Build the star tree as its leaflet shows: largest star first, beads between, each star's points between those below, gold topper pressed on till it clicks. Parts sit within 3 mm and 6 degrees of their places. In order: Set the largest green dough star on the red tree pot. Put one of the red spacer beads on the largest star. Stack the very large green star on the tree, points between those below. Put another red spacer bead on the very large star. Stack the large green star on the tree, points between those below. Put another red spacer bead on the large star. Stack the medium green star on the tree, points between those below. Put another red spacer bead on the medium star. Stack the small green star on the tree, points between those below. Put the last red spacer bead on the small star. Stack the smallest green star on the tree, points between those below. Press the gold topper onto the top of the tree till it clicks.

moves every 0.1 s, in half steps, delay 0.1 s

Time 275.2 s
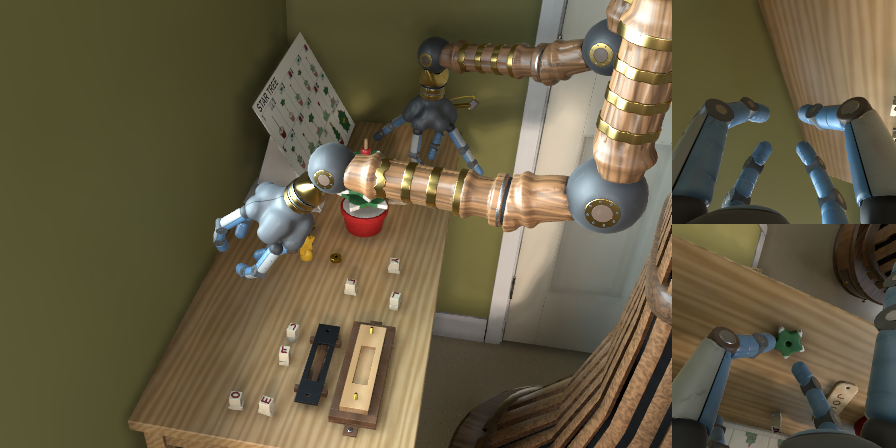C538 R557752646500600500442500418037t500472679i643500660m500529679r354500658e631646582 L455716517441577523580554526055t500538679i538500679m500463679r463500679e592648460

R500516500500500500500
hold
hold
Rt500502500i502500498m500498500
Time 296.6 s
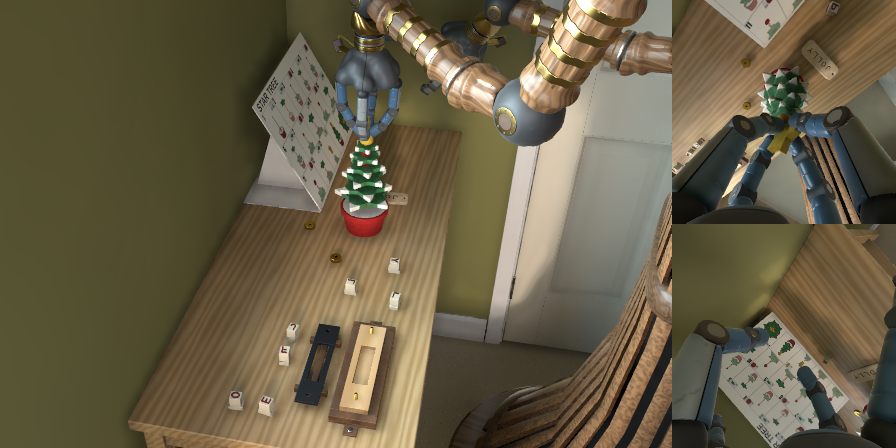C538 R558701664457578545461529413059t500461678i646500658m500540679r354500657e669645566 L515694589500600500522500598024t500522678i513500679m500478678r486500678e573638503

hold
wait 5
L503500495
hold
Li494499497m499506497r505500497
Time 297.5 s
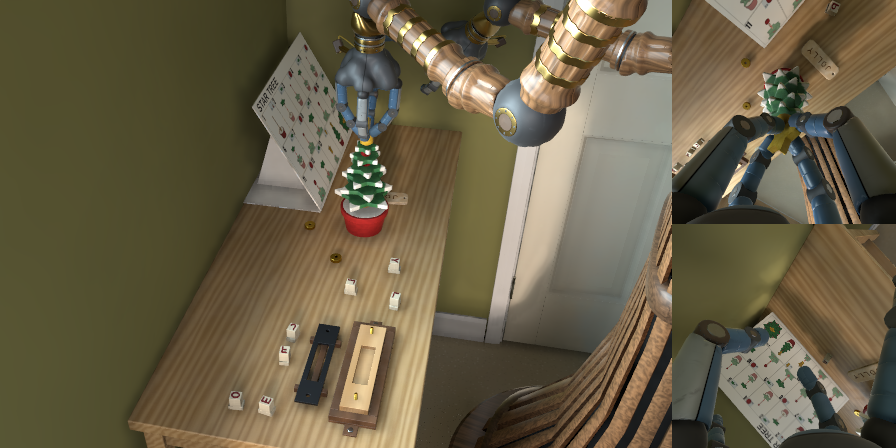C538 R558701664457578545461529413059t500461678i646500658m500540679r354500657e669645566 L515694589499600500522500598024t500522678i513501679m500478678r486500678e573638503

hold
hold
L501502499
L501506499
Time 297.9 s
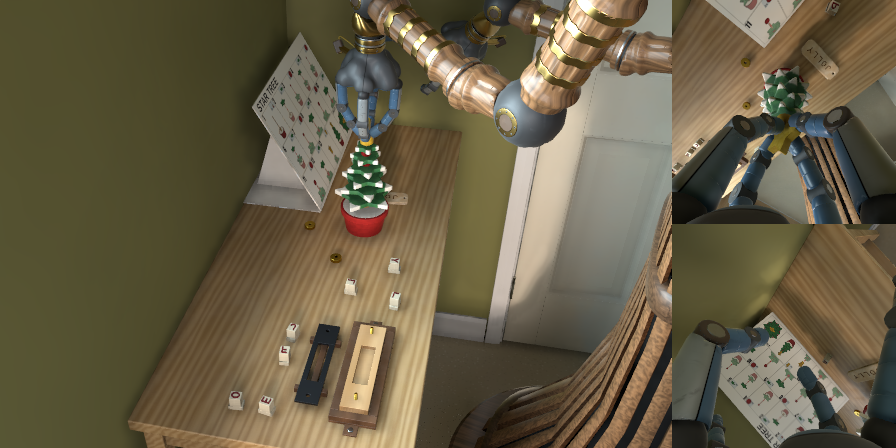C538 R558701664457578545461529413059t500461678i646500658m500540679r354500657e669645566 L515694589499600500522500598024t500522678i513500679m499478678r486500678e573638503

L502510496
L502510496
L502514496
L502518496
